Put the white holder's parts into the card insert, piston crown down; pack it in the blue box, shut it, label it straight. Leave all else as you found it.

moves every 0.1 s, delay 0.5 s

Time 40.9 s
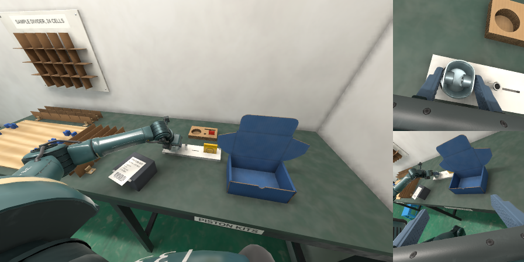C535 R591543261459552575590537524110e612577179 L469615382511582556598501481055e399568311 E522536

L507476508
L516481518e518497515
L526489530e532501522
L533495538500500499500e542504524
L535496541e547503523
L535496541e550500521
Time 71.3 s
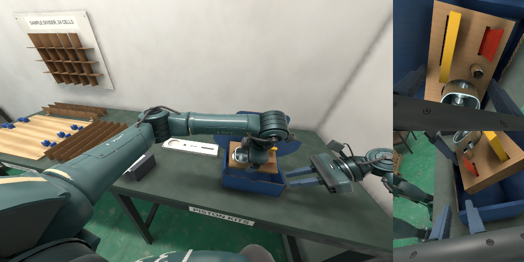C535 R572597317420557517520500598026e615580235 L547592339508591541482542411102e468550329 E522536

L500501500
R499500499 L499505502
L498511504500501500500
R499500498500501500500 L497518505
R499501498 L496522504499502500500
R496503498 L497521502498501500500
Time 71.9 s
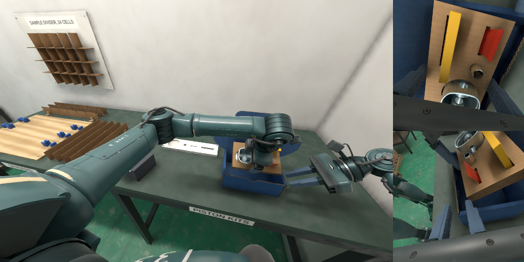C535 R572597317420557517521500598026e615580235 L550593339509590543481544412102e471550328 E522536

R493504499 L499519500496500501500
R491507501 L500516499492500502500
R490509503 L500514497488501503500
R487510504500501500500 L499514496484500504500
R486510503 L499516495481500504500
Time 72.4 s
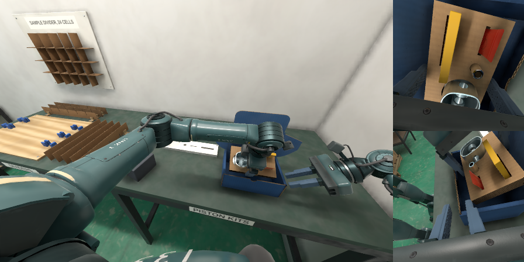C535 R571598317420557518521500598026e615580233 L549601341510590542479543412102e469553328 E522536

R487510503 L499515495481500504500
R488510503 L499513496484500503500
R488509503 L499513497489500503500
R490508502500501500500 L499514498494500502500
R493505502 L500512499
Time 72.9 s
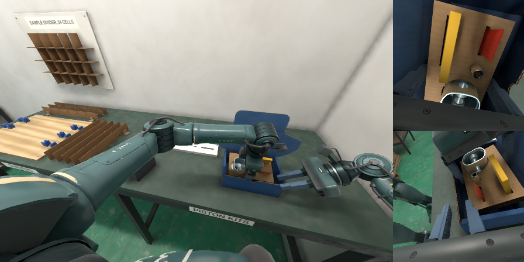C535 R566602318420557518522500598026e614582234 L549610339505597523478523405102e470557327 E522536

R496503501 L500510500499500500500
R498501501
R499501500
hold
hold
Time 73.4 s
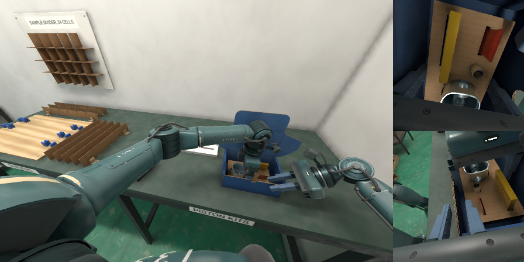C535 R560606319420557519523500597026e612585235 L548618338500600501477501403102e474561324 E522536

R500500500500500500474 L500502500500500500510
L500501500500500500503
hold
L500499500
L500495500
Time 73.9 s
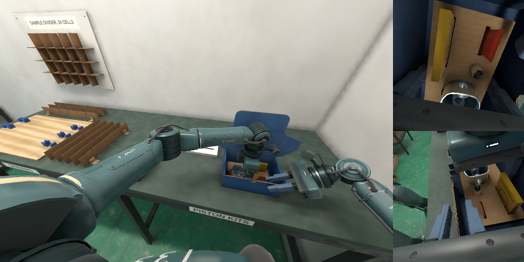C535 R559607319420557519523500597026e611586235 L548619338500600501477501403102e474562324 E522536

L500490499
L500484499
L501479498
R501503501499502499500 L501477498
L501479498
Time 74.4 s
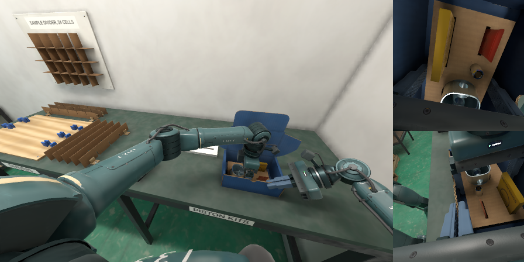C535 R559607319420557518522500597003e611586235 L548619338500600501477500403102e474562324 E522535

L501487499
L501494498
hold
hold
R500500500500500500500
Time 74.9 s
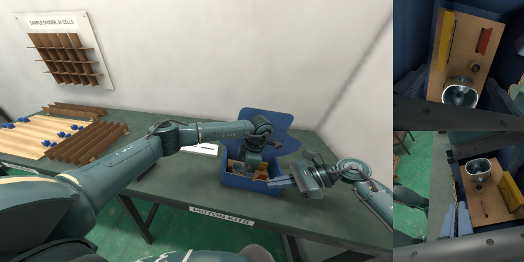C535 R559606319420557518522500598003e611586235 L548612338500600501477501403103e474559325 E522536

hold
hold
hold
R500500500500500500500
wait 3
R500500500500500500517
hold
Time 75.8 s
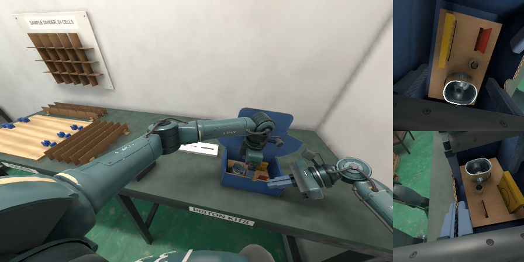C535 R559606319420557518522500598003e611586235 L548610338500600501477501403103e473557325 E522536

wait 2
R501499500 L500499501
R504496501500501500500 L500494501
R510491500500502500500 L499486501
R518481498 L496475498500500499500
R524472497499501497500 L490467495499500496500
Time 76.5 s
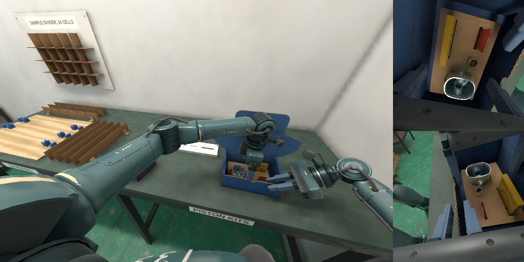C535 R559606319420557518522500598020e611585235 L548609338500600501477501403105e474557325 E522536

R526467502497500490500 L478465492498500492500
R526466508495500482500 L466469492497500488500
R526464514494500477500 L458474499496500484500
R527463516493500474500 L456478507495500482500
R527462516493500473500 L455480511495500481500
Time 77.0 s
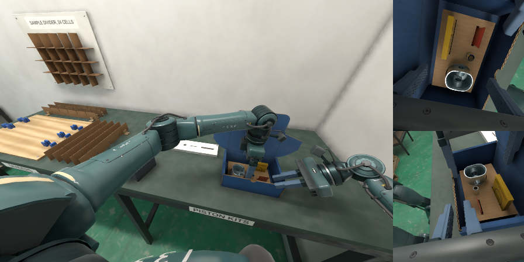C535 R564601318421558519524500597020e613583234 L547601337501600500477501403105e473555326 E522536

R527464517494500474500e496448533 L455480513495500481500
R525471524495500479500e493444529 L455480514495500481500
R523479532496500484500e485450530 L459481517495500482500
R518490538498500491500e478466532 L472486528496500486500
R512498537 L486491539497500491500
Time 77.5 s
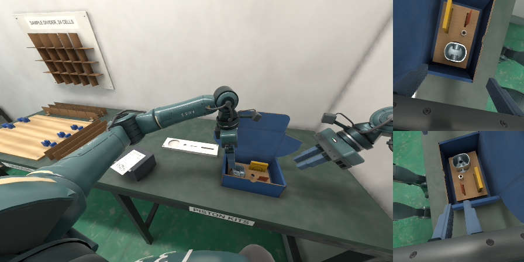C535 R579582324447584512524500597020e617566246 L528586337527596494477501403105e445555331 E522536

R508503529 L499497543
R504503518501500500500 L506500540500500499500
R501502508 L507501530
L505501518
L502501508
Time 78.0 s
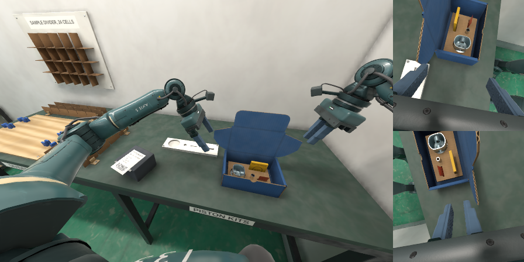C535 R590571340474597505523501597020e611542264 L509577348555582487477500403105e415559324 E522535

L501501502500500500500
hold
hold
R499504501500500500503 L504502500500500500460
R499508503499500500500 L508505500499500500460
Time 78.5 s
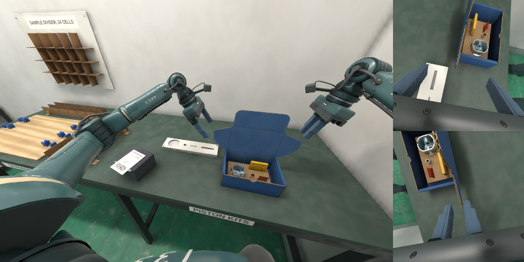C535 R592572346475597506523500597020e603538270 L511577364557581487477500403105e423558327 E522536

R498512504 L511510499498501500460
R497514503 L512513498499501500460
R496516502 L512515498500500500460
R497516501 L512516497500500500460
R497514501 L510515497500500500460
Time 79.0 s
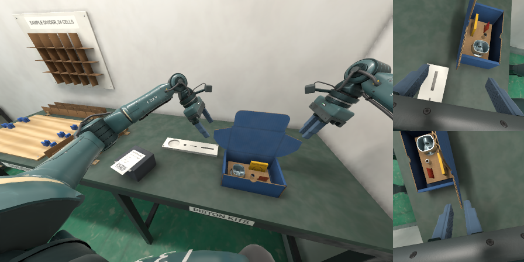C535 R591573346475597506523500597023e604539270 L512578364557581486477500403097e424558328 E522536

R498510501499500500500 L508511498500500500466
R498505500 L505505499
hold
hold
hold
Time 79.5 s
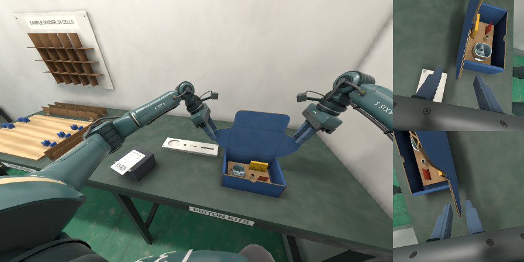C535 R590581348474597505523501597023e602542271 L518585363557581485476498403052e428561328 E522535

R500500500500500500477 L499500500500500500478
hold
L500500500
hold
hold
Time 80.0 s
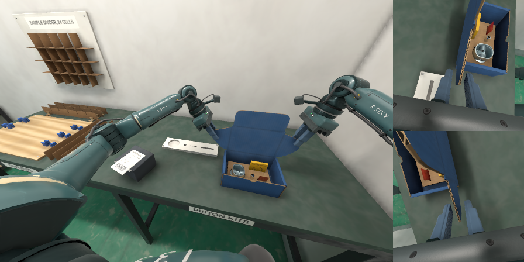C535 R589583348474597504523502597023e602544271 L520587363557581485476498403022e429562328 E522536

hold
hold
R500500499500504500500 L500500498500496500500
R500500497500509500500 L500500495500491500500
R499500494500516500500 L499500492500484500500
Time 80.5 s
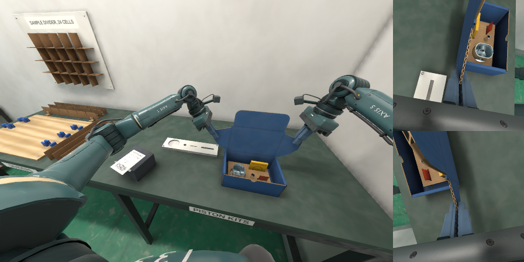C535 R589583348474597504523502597002e602544271 L520587363557581485476498403003e429562328 E522536

R497501492500522499500 L499500489500478500500
R495501491500529499500 L501500487500472500500
R494501490499534499500 L502500485500467501500
R492501490499538499500 L505500483500463501500
R490502491499540499500 L508500483500460501500e510506502
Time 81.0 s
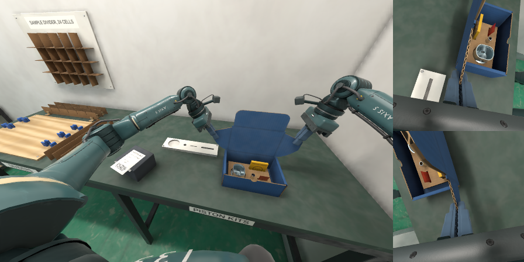C535 R589583347475597507532501595002e604544270 L519587361558581490485498401003e427562327 E522536

R488502492499541499500 L511501484500459500500
R487503493500541499500 L512501485501460500500
R487504492504540499500 L513503486504462499500
R487506492508537498500 L513505486508464497500e545504506
R489509491511532499500e504512492 L512507487511469494500e540493506
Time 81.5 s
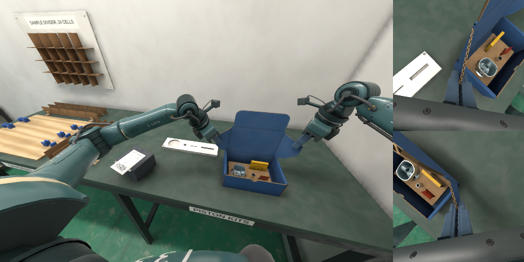C535 R585582342483597520578500562002e612548261 L521587354553581524542499409003e420563325 E522536

R491510491514526499500e504515490 L510509488513475493500e534486506
R494512491516519498500 L506510490515482493500e527486504
R496514491517513497500 L503511492516489493500e520488502
R499515492517507496500 L501512493516494494500e515489502
R500515492515503495500 L500511493515498494500e517476504
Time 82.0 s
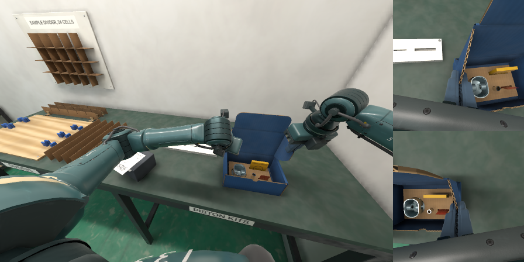C535 R577583337502594535600498498002e615549257 L527588345527575560590502457003e438566328 E522536

R501514493513501495500 L499510494513499495500e523464504
R502513494511501495500 L499509495511500496500e527463501
R502510496508501496500 L499507497508500497500e523475498
R502508498505501497500 L500504498505500497500e515485498
L499502499
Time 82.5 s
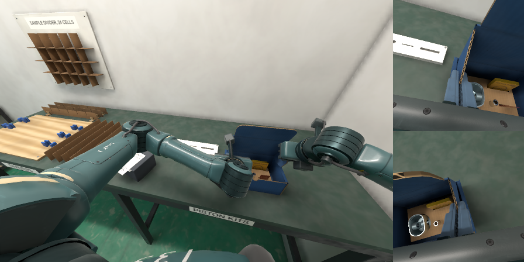C535 R573588332514578561597503475002e619557248 L529594341518550585598500479003e452560330 E522536

hold
hold
R502503500499502499540 L500500499
R502503499499502499540
R501501499499501499540
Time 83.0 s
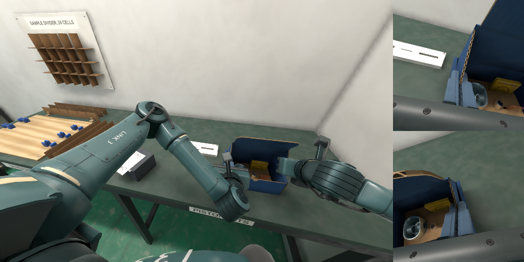C535 R572592329516565574597503476002e621562240 L528598339520533592598499479003e464546330 E522536

R500499499499501499540
R500498499500501499540
R500498498500500500540
R499495494
R499490490
R501485485498496499500
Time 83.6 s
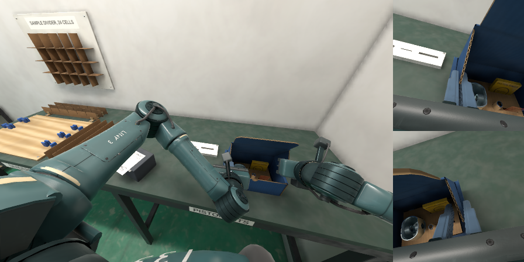C535 R573593329517565574597503475023e621563240 L528598339520534592598498479003e464545330 E522536

R507483483496491498500
R519482483493484498500
R527481486490477497500
R526479493488471497500
R519475503487467496500
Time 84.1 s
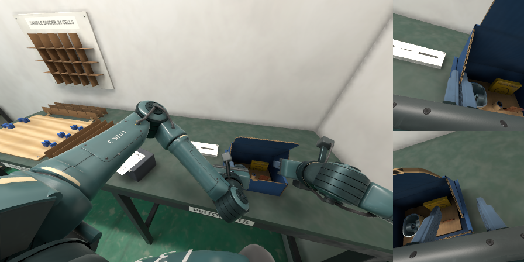C535 R572590326518565574597502474068e622562239 L528598339520534592598498479003e464545330 E522536

R507473517487465496500
R496472528486464496500
R491472534486463495500
R491472534487464495500
R489476531487466495500
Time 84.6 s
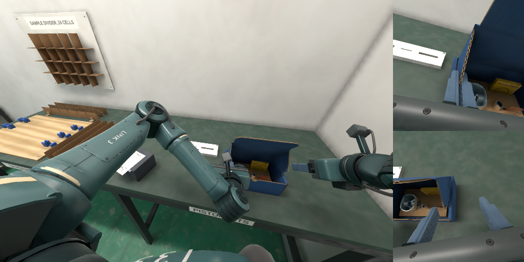C535 R582581319499575567600495507072e628550223 L528598339520534592598499479003e464545330 E522536

R484480527488468495500
R469490519490472496500
R456501512491476496500
R450508508492480496500
R452509506494483497500
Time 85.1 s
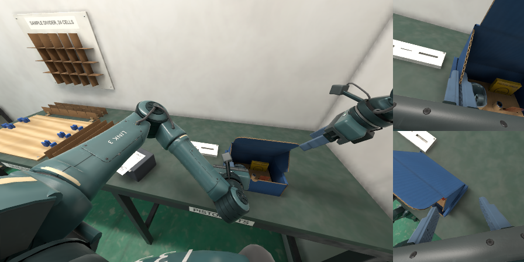C535 R583566333473589537575495566072e622542246 L528598339520534592598499479003e464545330 E522536

R464511500496488498500
R478511493498493498500
R490513488 L500501500
R495514487
R497516488
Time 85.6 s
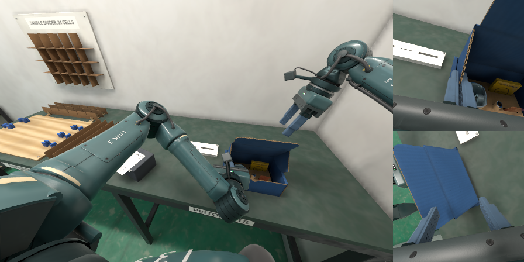C535 R565563342470595504534507594072e601534272 L528598339520534592598499479003e464545330 E522536

R498519490
R498522492
R499524495
R500525499499500500500
R501524503
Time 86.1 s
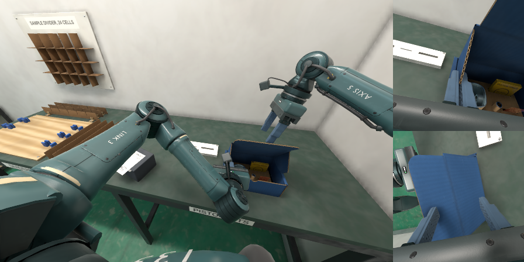C535 R553569339473596497523510597071e598537275 L528598339520533592598499479003e464546330 E522536

R502523507499501500500
R503521509499501500500
R503518509
R502514508500500500500
R502509505
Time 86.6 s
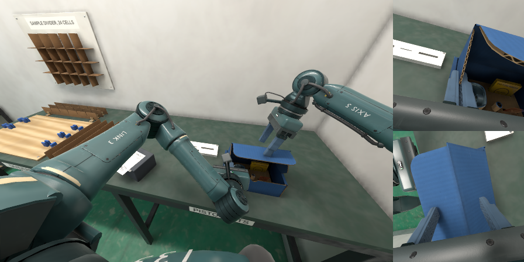C535 R552578334472596495522511597072e602543272 L528598339520533592598498479003e464546330 E522536

R501505503
hold
hold
R501501499508499498477
R501500497514497497500
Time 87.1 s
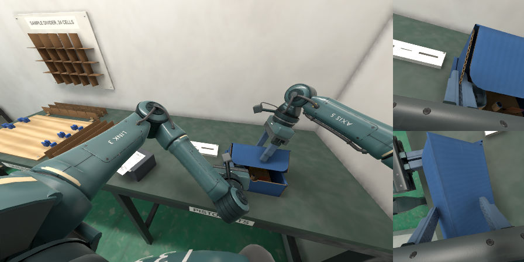C535 R553587337472596493523514596072e599546274 L528598339520534592598499479003e464546330 E522536

R501500498511498498500
hold
hold
R500501500500500500497
hold
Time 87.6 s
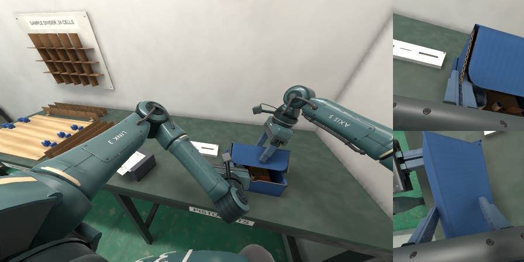C535 R553588338473596496522510597067e600547273 L528598339520534592598498479003e464546330 E522536

R500501500500500500496
R500501500500500500509
hold
hold
hold
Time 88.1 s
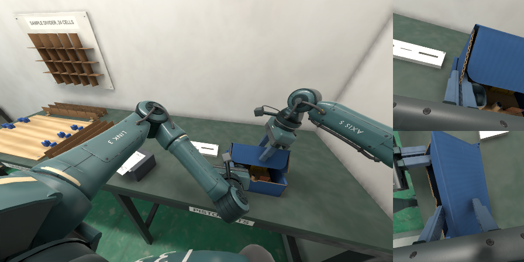C535 R553587337474596505520501598049e604547270 L528598339520534592598498479003e464545330 E522536

R500500500 L500500500500500500510
L500500500500500500509
hold
hold
hold
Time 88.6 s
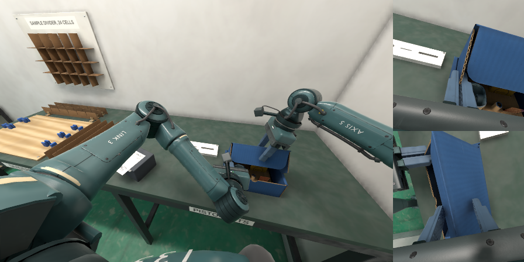C535 R553587337474596505520500598049e604547270 L528598339520534592598498479003e464545330 E522536

L499500495e505495499
L497499488e507494499
L494497477499501500500
L490497469497501501500
L489498477489502500500
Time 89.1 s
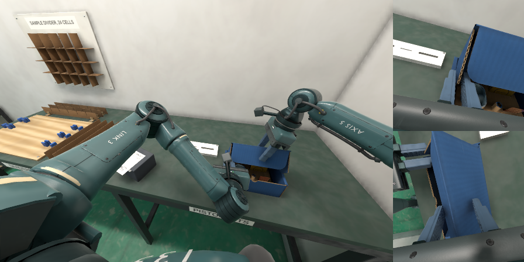C535 R553587337474596505520501598050e604547270 L528598339520534592598499479012e464545330 E522536

L488499493480502499500
L487500503474501498500
L487500505471501498500
R500502499502500500500 L487499504470502498500
R499503499503500499500e503502497 L486498503470502497500e444490498
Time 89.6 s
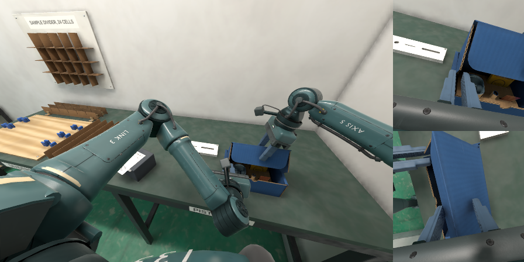C535 R553587337474596505520501598049e604547270 L526597330521536591598498478012e467545329 E522536

R499505498504500499500e505502495 L478497505473503493500
R499506497506500499500 L466496510476503488500
R500508496507500498500 L456496513479504484500
R500508496508500498500 L452494515481504481500
R500509496509500498500 L452494515483503480500
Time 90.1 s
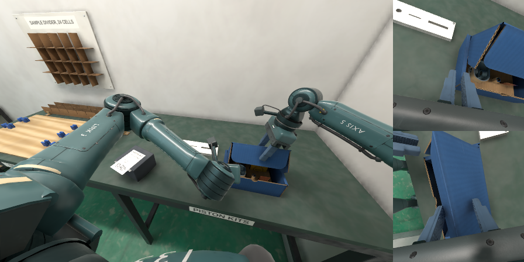C535 R553587337474596506520499598049e604547269 L519596329525572565597486479012e443541332 E522536

R500510496509500498500 L452493515484502480500
R500510496509500498500 L452492513485502481500
R500511496509500498500 L451491510485502481500
R500511496509500497500 L450491505486502480500
R501511497508500497500 L449489500487501480500
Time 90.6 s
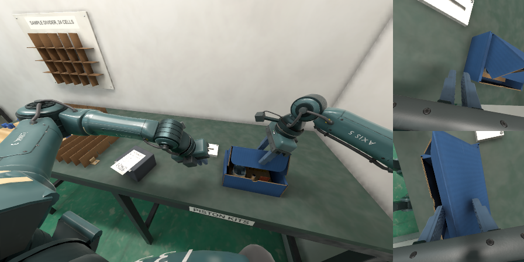C535 R553589335476596517520488597049e609549265 L501594334546584528589456485012e400542318 E522536

R501511498508500498500 L448487494488500480500
R501511498508501498500 L448486490490499480500
R502510499507501498500 L449485487491498481500e488499462
R502509499505500498500 L449486485491498482500e491502465
R501507499503500499500 L449488485492498482500e493502471
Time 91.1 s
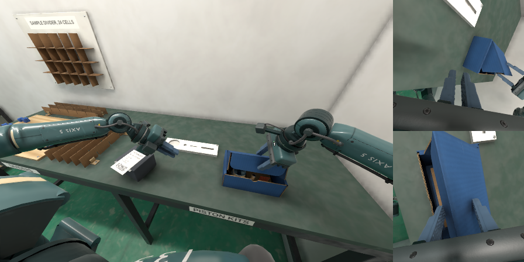C535 R552592333479592534519470593049e613552259 L475590340575566505567425499012e376542290 E522536

R501505500502500499500 L448491486492498483500e496500477
R501504500 L448500492494498487500e498501490
L449512500495499491500e500503505
L454522508497500495500
L460527512
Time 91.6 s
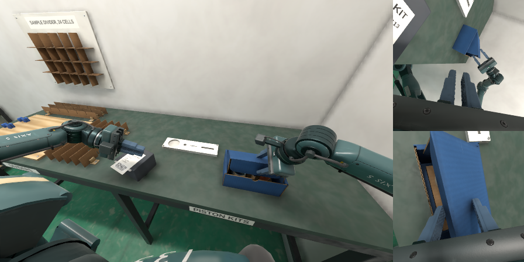C535 R552596331482587547518456588050e616555254 L447582335593537498537409517012e369540269 E522536

L471524512
L481517508
L491510505
hold
hold
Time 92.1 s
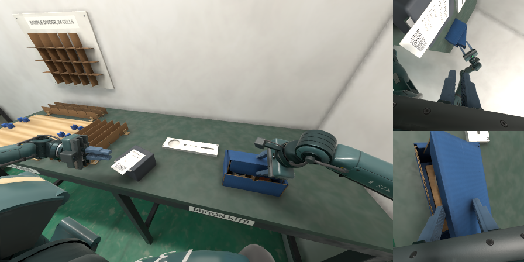C535 R552596331483586549518454587050e616555253 L419585333599516500516405526012e368541266 E522536

hold
hold
hold
hold
L501500501
